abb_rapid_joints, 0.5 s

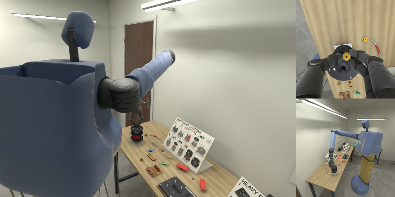R joints 107 15 -138 96 -45 11 -132, 781 -78 1029, 0 0 -100, 52 -86 0, 15, tips 0 -20 177, 15 19 179, -15 17 179. Torso joints 937. Base. Camera -627 -501 1780, 92 21 -32, 23 -97 3
MoveAbsJ [106.8,14.5,-138.0,96.4,-45.2,11.2,-131.6], vmax, fine, tool0;
g_MoveTo 15.4;
Set_thumb [0.0,-20.0,177.3];
Set_index [15.2,18.6,178.5];
Set_middle [-15.2,17.3,178.9];
Set_torso [937.2];
Set_base [0.0,0.0,0.0];

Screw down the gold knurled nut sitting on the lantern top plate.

MoveAbsJ [102.1,18.5,-129.3,95.4,-53.9,7.6,-94.0], vmax, fine, tool0;
g_MoveTo 0.0;
Set_thumb [0.0,-11.2,173.3];
Set_index [15.2,12.7,176.6];
Set_middle [-15.2,11.4,176.1];
Set_torso [936.3];
